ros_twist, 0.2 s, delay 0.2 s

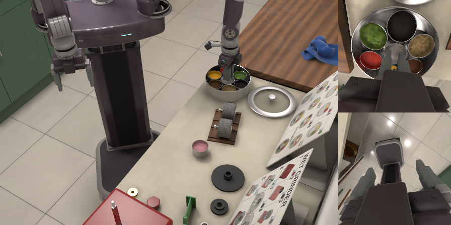R 327 -123 256, 0 0 -100, 0 -100 0, 94. L 172 456 62, 0 0 -100, 75 -66 0, 17. Camera 1374 62 1070, -72 8 -69, 17 98 -5

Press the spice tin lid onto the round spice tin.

right_twist: {linear: {x: 0.000, y: 0.000, z: 0.000}, angular: {x: 0.00, y: 0.00, z: 0.00}}
right_gripper: {position: 0.094}
left_twist: {linear: {x: 0.147, y: 0.166, z: 0.028}, angular: {x: 0.01, y: -0.01, z: 0.00}}
left_gripper: {position: 0.042}
